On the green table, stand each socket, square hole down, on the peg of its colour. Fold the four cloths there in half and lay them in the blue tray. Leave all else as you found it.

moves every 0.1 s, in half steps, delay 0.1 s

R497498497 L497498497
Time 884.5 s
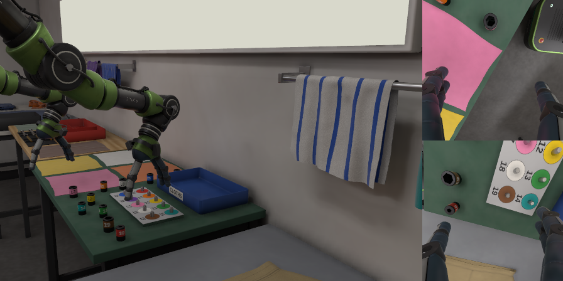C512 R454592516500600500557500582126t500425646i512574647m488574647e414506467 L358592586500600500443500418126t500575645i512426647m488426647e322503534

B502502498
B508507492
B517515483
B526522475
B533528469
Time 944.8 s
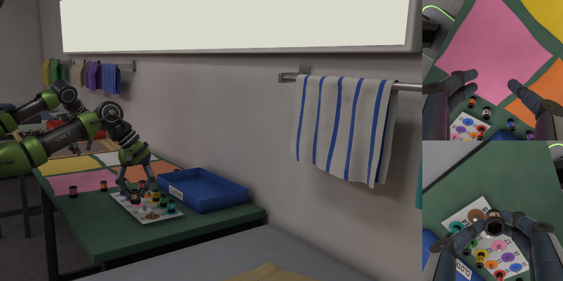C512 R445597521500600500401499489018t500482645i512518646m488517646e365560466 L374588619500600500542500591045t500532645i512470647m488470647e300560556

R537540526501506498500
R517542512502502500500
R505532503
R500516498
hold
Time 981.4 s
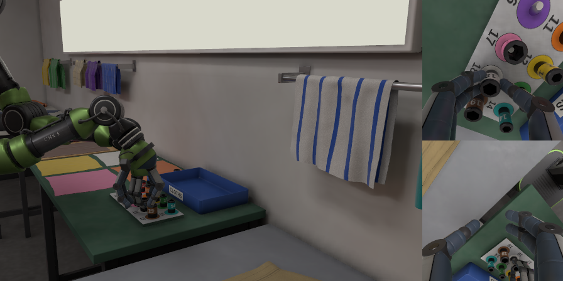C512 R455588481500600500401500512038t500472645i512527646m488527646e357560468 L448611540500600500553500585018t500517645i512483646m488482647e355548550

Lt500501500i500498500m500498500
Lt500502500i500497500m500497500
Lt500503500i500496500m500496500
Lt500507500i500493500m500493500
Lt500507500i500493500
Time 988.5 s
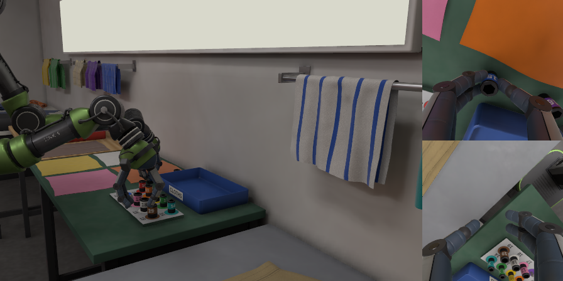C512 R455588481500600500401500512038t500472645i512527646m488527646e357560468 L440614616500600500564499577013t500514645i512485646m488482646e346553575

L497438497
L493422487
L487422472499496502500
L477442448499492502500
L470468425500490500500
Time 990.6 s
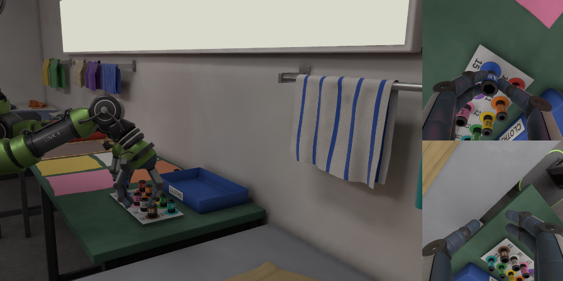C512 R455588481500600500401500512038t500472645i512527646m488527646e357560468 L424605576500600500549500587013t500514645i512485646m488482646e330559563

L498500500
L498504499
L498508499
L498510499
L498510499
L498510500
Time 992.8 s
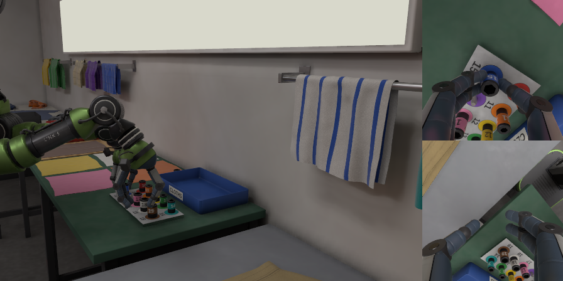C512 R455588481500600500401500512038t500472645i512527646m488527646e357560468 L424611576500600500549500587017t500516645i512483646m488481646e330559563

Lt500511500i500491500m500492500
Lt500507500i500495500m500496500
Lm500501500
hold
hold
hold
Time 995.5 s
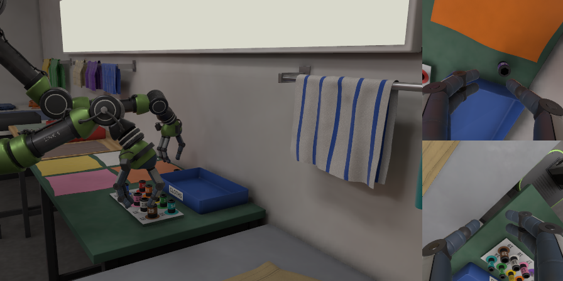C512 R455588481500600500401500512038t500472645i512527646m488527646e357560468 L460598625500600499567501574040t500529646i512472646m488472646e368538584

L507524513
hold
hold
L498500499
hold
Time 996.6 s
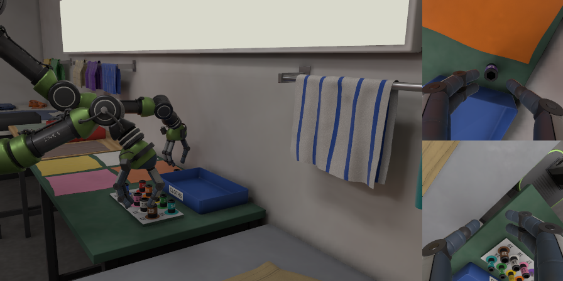C512 R455588481500600500401500512038t500472645i512527646m488527646e357560468 L464603630500600500569500572040t500529646i512472646m488472646e372533587

L500524500t500494498i500505499m500505499
L500530500t500502501i500499501m500500501
L498536499
L498534499
L498530499i500499500
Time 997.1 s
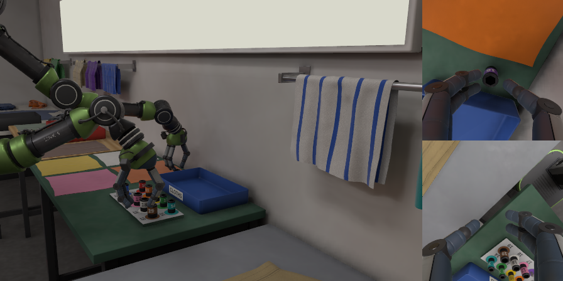C512 R455588481500600500401500512038t500472645i512527646m488527646e357560468 L465609630500600500569500572034t500525645i512475647m488475647e374531588

L498520500
L496514499
L496506499500500498500
hold
L498498500
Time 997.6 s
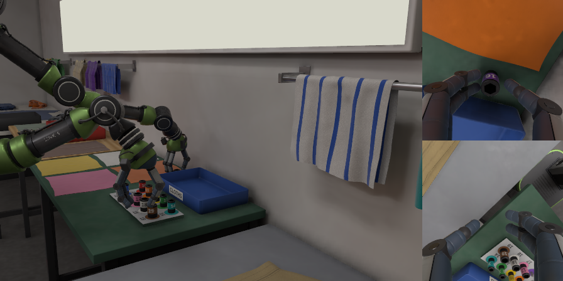C512 R455588481500600500401500512038t500472645i512527646m488527646e357560468 L465614630500600500569500572035t500527645i512474647m488474647e376529588

hold
hold
Lt500496500i500504500m500505500
Lt500495500i500505500m500506500
Lt500495500i500505500m500506500
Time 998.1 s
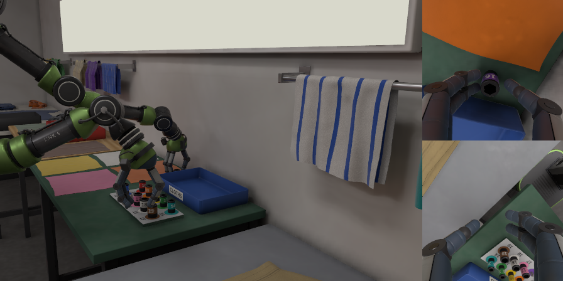C512 R455588481500600500401500512038t500472645i512527646m488527646e357560468 L465614630500600500569500572035t500527645i512474647m488474647e376529588

Lt500495500i500505500m500506500
Lt500495500i500505500m500506500
Lt500495500i500505500m500503500
Lt500495500i500505500m500500499
Lt500499500i500501500m500503499
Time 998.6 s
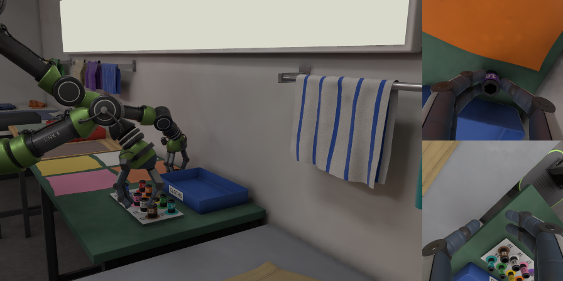C512 R455588481500600500401500512038t500472645i512527646m488527646e357560468 L465614630500600500569500572020t500519645i512482647m488482647e376529588

L496498499t500494498i500505498m500508498
Lt500489495i500509496m500512496
Lm500510497
Lt500489496i500509497m500510497
hold
Lt500489496
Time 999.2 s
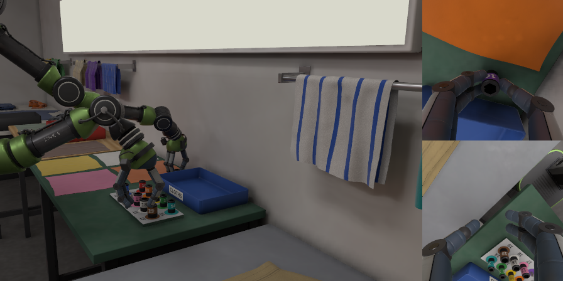C512 R455588481500600500401500512038t500472645i512527646m488527646e357560468 L465614630500600500569500572016t500517645i512483646m488484647e375530588

Li500510497
hold
L498496500t500488495m500511496
L498488500
L498476500i500511496
L498454499t500488495
L495432497m500512496
L491414488t500487495i500512496
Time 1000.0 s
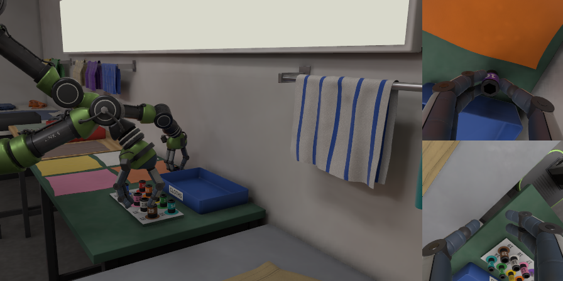C512 R455588481500600500401500512038t500472645i512527646m488527646e357560468 L465610630500600500569500572016t500516645i512483647m488484647e374531588

L483412473500498502500i500513495m500513495
L473436447500496502500
L461466423500494502500
L451490407500492500500
L450496403500492500500
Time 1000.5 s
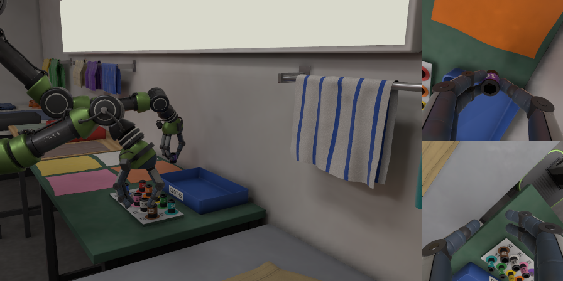C512 R455588481500600500401500512038t500472645i512527646m488527646e357560468 L462595624500600500568500573015t500516645i512483647m488484647e366540582

L449498401500490500500
L450500403499490502500
L450500403499492502500
L450500403499492502500
L450500403500492500500
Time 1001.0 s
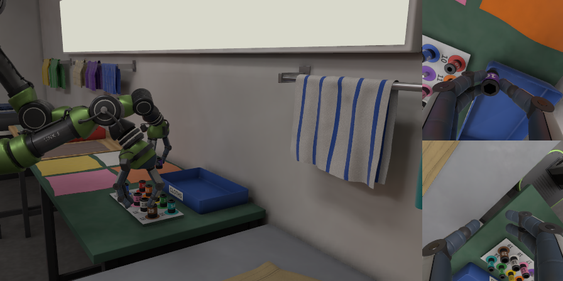C512 R455588481500600500401500512038t500472645i512527646m488527646e357560468 L451595602500600500563500578015t500516645i512483647m488484647e354550571

L450498403500490500500
L450498403500492500500
L450500403498492500500
L450504405499492502500
L454510410499492502500
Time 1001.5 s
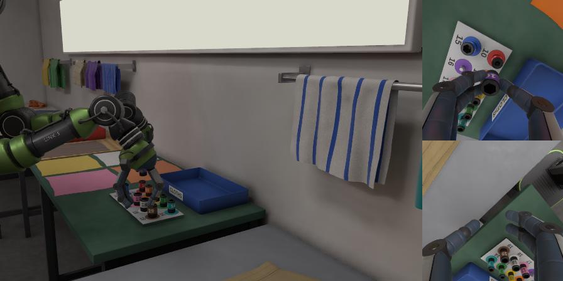C512 R455588481500600500401500512038t500472645i512527646m488527646e357560468 L440595580501600501558499582015t500516645i512483647m488484647e343555563

L465532432500494502500
L478550458500496500500
L489552482
L495538495
L496520501
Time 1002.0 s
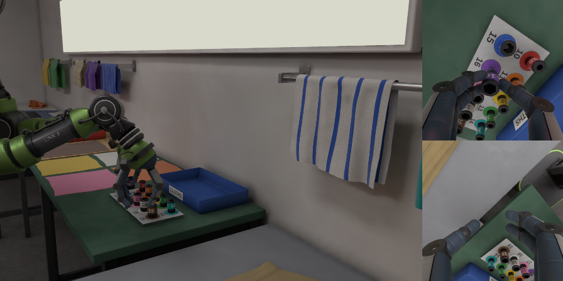C512 R455588481500600500401500512038t500472645i512527646m488527646e357560468 L432602564500600501553499585015t500516645i512483647m488484647e337557560

hold
hold
hold
L498498500
L500502500
L500506500
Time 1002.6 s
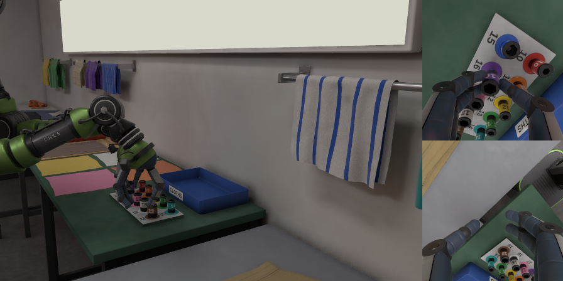C512 R455588481500600500401500512038t500472645i512527646m488527646e357560468 L432605564500600500553500585015t500516645i512483647m488484647e337557560

L500508498
L500510498
L498510499
L498510500
L498508500
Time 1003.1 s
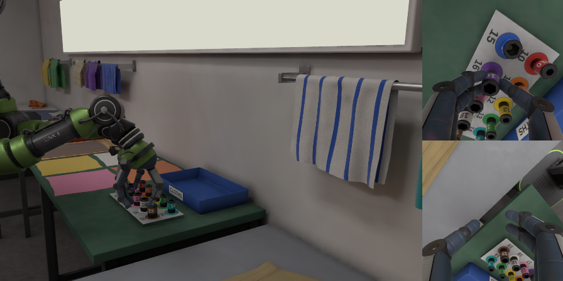C512 R455588481500600500401500512038t500472645i512527646m488527646e357560468 L432607564500600500553500585015t500516645i512483647m488484647e337557560

L498508500
L498508500
L498510500
L498510500
L498508500
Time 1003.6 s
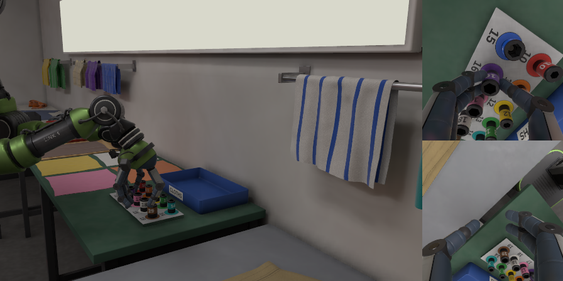C512 R455588481500600500401500512038t500472645i512527646m488527646e357560468 L432610564500600500553500585015t500516645i512484647m488484647e337557560

L496504499
L496502499
hold
L498502500i500513495m500511496
hold
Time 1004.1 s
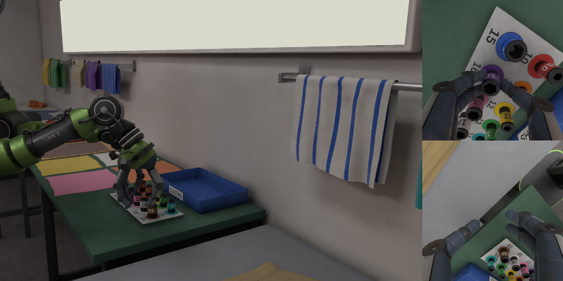C512 R455588481500600500401500512038t500472645i512527646m488527646e357560468 L432611564500600500553500585015t500516645i512484646m488485646e337557560

L498498500
hold
hold
hold
Lt500488496i500511496m500510497
Lt500495499i500505499m500504499
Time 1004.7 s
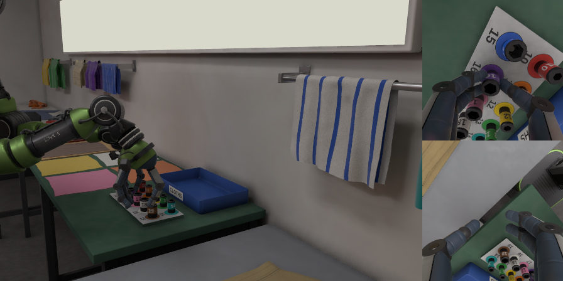C512 R455588481500600500401500512038t500472645i512527646m488527646e357560468 L432611564500600500553500585015t500516645i512484646m488485646e337557560

Lt500501500i500499500m500499500
Lt500502500i500498500m500498500
Lt500502500i500497500m500497500
Lt500503500i500496500m500496500
Lt500507500i500493500m500492500
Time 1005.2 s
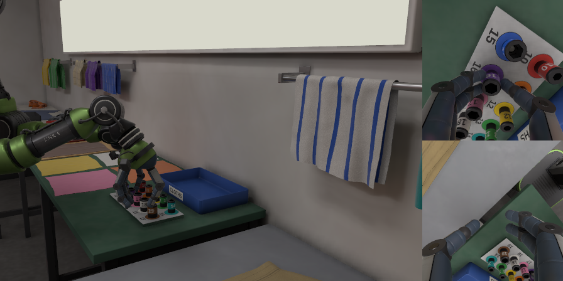C512 R455588481500600500401500512038t500472645i512527646m488527646e357560468 L432611564500600500553500585020t500519645i512482647m488483647e337557560

hold
hold
hold
hold
hold
R494500508500498500500t500496500i500504500m500504500 L498494500t500506500i500494500m500494500
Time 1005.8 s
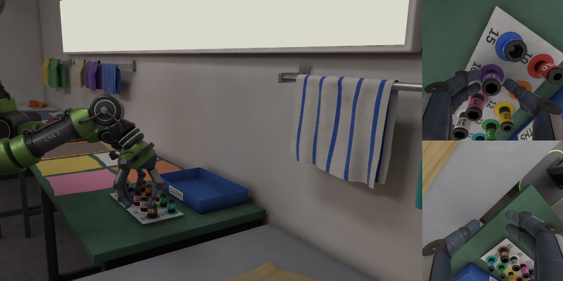C512 R455588481500600500401500512038t500472645i512527646m488527646e357560468 L432611564500600500553500585035t500526645i512475647m488475647e337557560

R488502517500494500500 L498488499
R480504536500488500500i500503500 L498472499
R471506552500484500500 L496458501
R461510569500480500500 L493444504
R457512578502476500500 L485440508498502500500
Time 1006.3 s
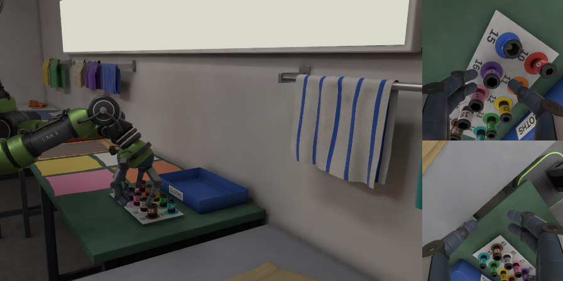C512 R452589488500600499400500505045t500468645i512531647m488531646e355559467 L432606564500600500553500585046t500532646i512469647m488469647e337557560

R454512583502474500500 L471448515498508500500
R453512585502474500500 L457464525500514500500
R453512585500474500500 L444482532500516500500
R453512585502474500500 L438494533500518500500
R455512585502474500500 L437502536500518500500
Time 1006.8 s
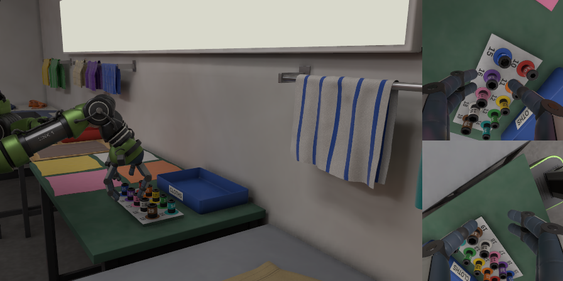C512 R442592507500600499401500485045t500468645i512531647m488531646e353559461 L424597568500600500560500580046t500532646i512469647m488469647e331558561

R453512585502474501500 L439504535500520500500
R455514585500474502500 L439504535500520502500
R455514585502474501500 L438504533500518500500
R455514585502472500500 L436504534500518500500
R454512583502474500500 L436504534500518500500
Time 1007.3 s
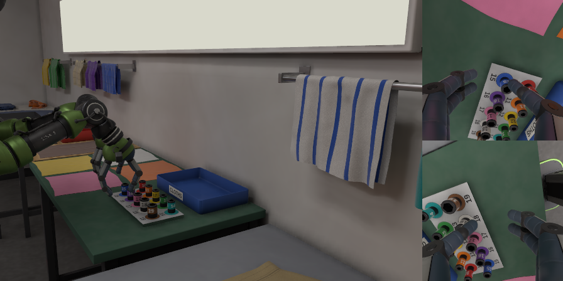C512 R432596526500600499406500465045t500468645i512531647m488531646e358559458 L410598576500600500571500570046t500532646i512469647m488469647e315561563

R457510576500476500500 L442502531500518500500
R463508567502480501500 L451502528502514500500
R472508548502484501500 L464502521502510500500
R483504531502490501500 L474502512500508500500
R491502514 L487500505500504500500
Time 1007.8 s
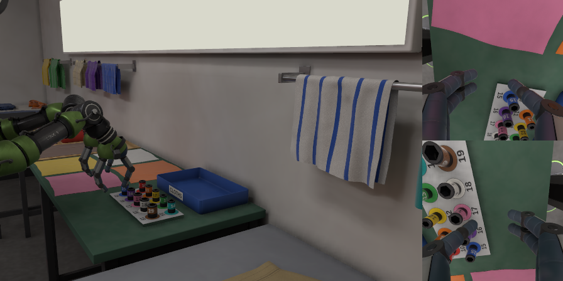C512 R424598541501600500413500451045t500468645i512531647m488531646e364560460 L400598583500600500579500562046t500532646i512469647m488469647e302560562

R495500505500498500500
hold
L498500499
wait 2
L498498499
hold
L499498496
hold
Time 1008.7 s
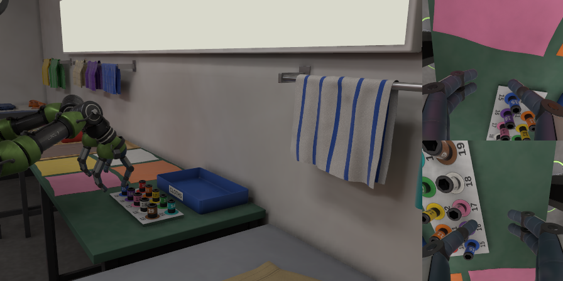C512 R423598543500600500414500448045t500468645i512531647m488531646e365560461 L398599583500600500580500560046t500532646i512469647m488469647e300560562

hold
hold
hold
B500506500
B500517500
B500529500
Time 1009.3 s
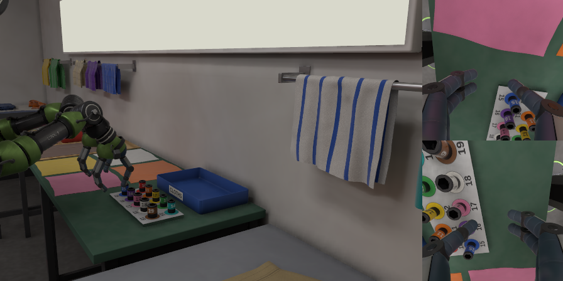C512 R423598544500600500414500448045t500468645i512531647m488531646e364560462 L398599584500600500580500560046t500532646i512469647m488469647e300560563

B500540500
B500550500
B500557500
B500561500
B500562500
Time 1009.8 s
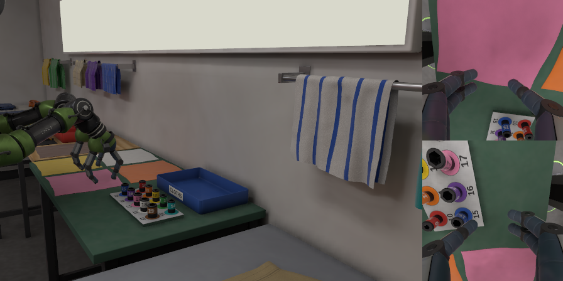C512 R410598563500600500414500448045t500468645i512531647m488531646e352560481 L385599603500600500580500560046t500532646i512469647m488469647e287560582

B500562500
B500559500
B500554500
B500547500
B500538500
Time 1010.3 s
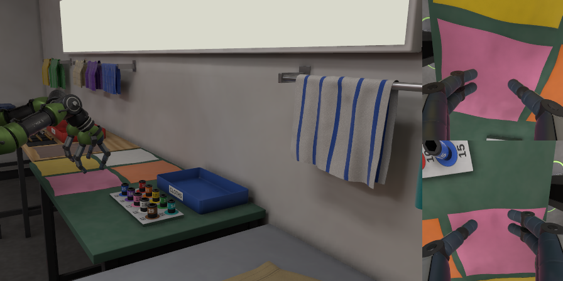C512 R392598590500600499414500448045t500468645i512531647m488531646e334560508 L368599630500600500580500560046t500532646i512469647m488469647e270560609

B500527500
B500515500
L502498493
hold
hold
